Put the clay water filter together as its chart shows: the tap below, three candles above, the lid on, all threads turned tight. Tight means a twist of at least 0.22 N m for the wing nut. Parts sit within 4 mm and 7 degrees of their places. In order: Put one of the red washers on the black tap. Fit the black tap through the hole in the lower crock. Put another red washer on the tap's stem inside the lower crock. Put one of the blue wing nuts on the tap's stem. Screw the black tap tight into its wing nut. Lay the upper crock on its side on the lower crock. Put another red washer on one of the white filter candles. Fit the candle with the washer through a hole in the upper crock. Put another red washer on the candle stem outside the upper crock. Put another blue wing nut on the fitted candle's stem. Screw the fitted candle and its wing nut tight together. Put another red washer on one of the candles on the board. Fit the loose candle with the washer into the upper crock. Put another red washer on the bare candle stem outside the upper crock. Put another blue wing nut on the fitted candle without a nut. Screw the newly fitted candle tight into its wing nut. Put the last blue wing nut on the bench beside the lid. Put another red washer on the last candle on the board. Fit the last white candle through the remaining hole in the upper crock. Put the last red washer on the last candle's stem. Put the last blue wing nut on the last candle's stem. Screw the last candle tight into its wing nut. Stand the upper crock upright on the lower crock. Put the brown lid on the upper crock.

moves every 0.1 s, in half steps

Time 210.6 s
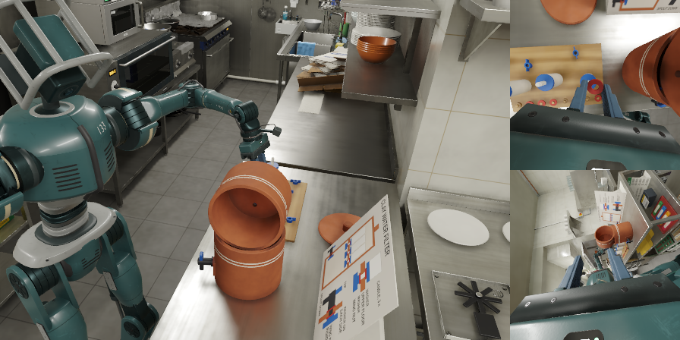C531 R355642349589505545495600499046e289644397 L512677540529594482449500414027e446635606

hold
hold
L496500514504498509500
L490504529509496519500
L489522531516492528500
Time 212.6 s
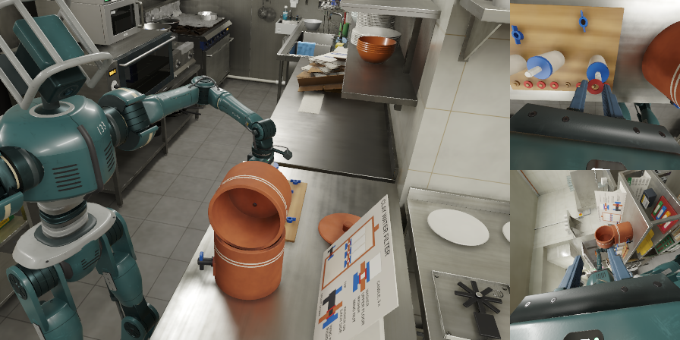C531 R355642349589505545495600499046e289644397 L510693545500600500456500410027e458627599

L511506485
hold
L501502498
hold
hold
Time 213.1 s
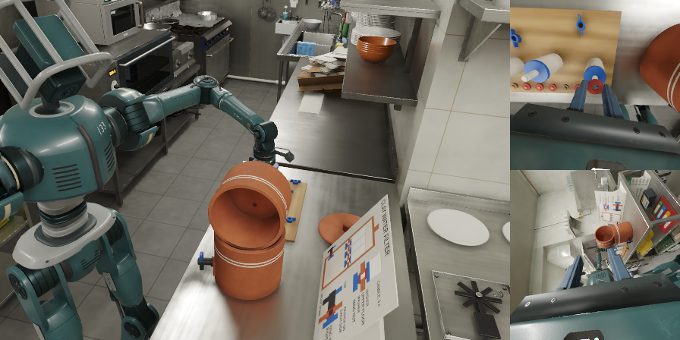C531 R355642349589505545495600499046e289644397 L512694543500600500456500410027e460627597

hold
L500504500
L502510501
L502512501
L500512500
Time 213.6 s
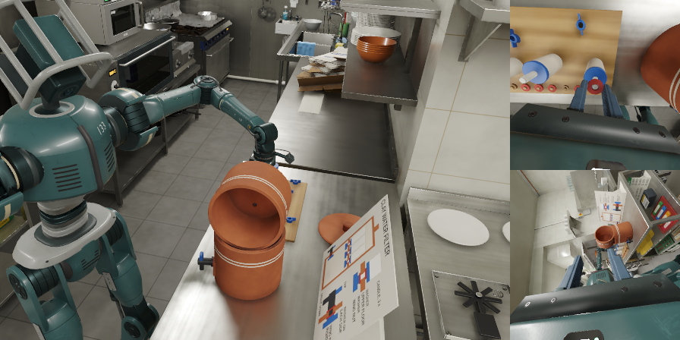C531 R355642349589505545495600499046e289644397 L512695543500600500456500410027e461627597

L500510500
L500510500
L500512500
L500512500
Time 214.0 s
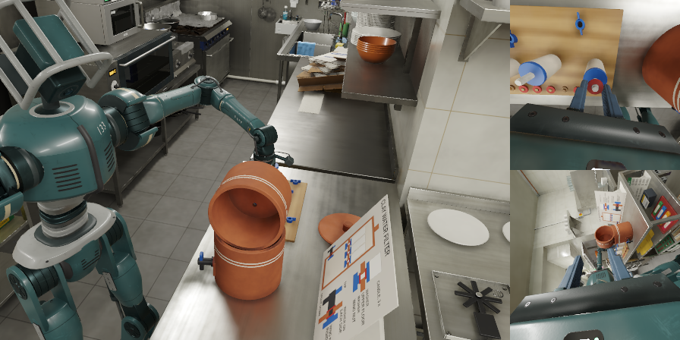C531 R355642349589505545495600499046e289644397 L512698543500600500456500410027e461627597

L500512500
L500510500
L500510500
L500510500
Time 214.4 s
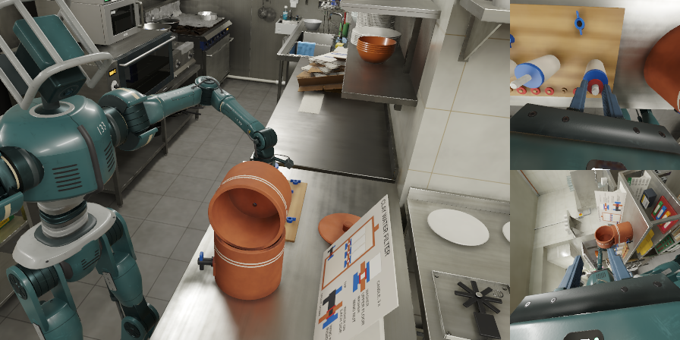C531 R355642349589505545495600499046e289644397 L512700543500600500456500410027e461627596

L500512500
L500512500
L500512500
L500510500
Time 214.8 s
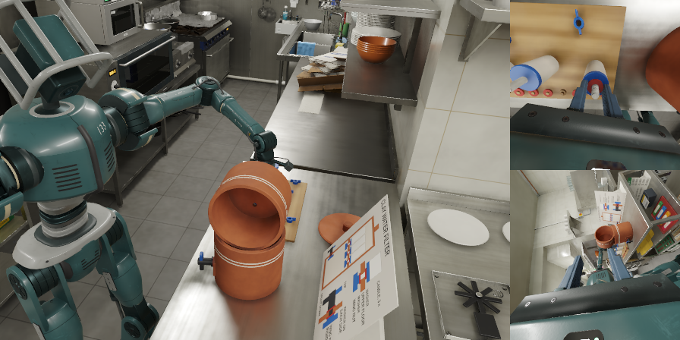C531 R355642349589505545495600499046e289644397 L512702543500600500456500410027e462627596

L500506500
hold
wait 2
L500502500500500500540
L500502500500500500540
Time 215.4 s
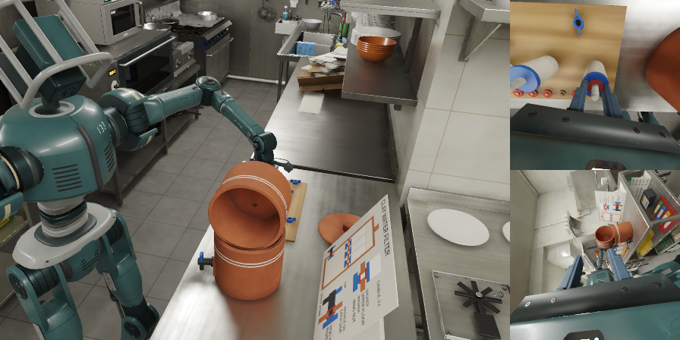C531 R355642349589505545495600499046e289644397 L512703543500600500456500410029e462627596

L500502500500500500538
hold
hold
hold
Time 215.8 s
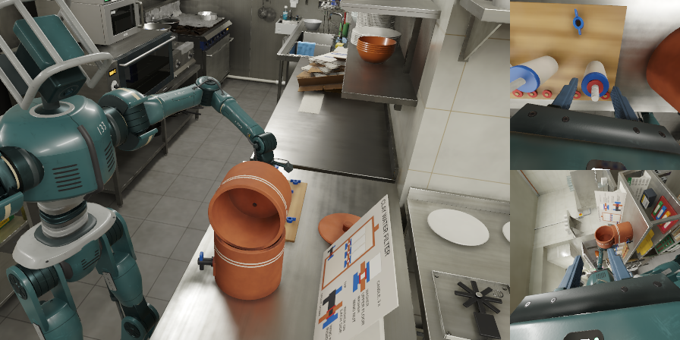C531 R355642349589505545495600499046e289644397 L512704543500600500456500410065e462627596

L500498500
hold
L500502500
L502518501
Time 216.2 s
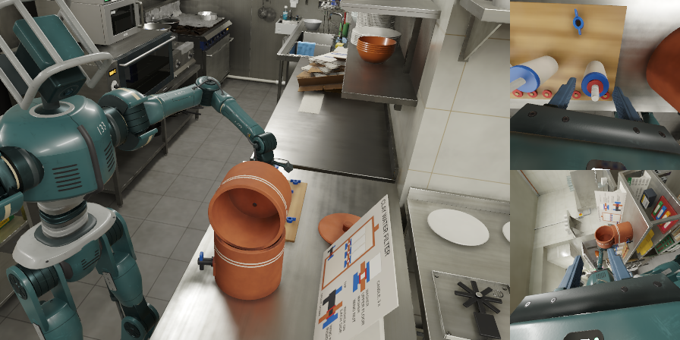C531 R355642349589505545495600499046e289644397 L512704543500600500456500410067e462627596

L502534501
L502540501
L502534501501500498500
L500520500
